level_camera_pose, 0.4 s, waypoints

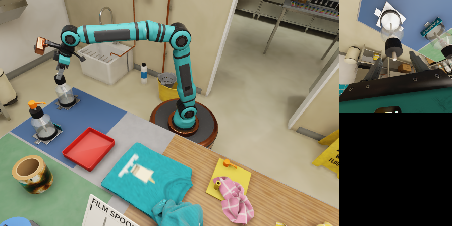R -532 698 931, -44 88 -16, 36 1 -93, 74. Base. Camera 917, 7 71 70, 100 -9 0
R367675483456588484536501407074 B500500500

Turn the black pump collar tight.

R366675483483597482574500433074
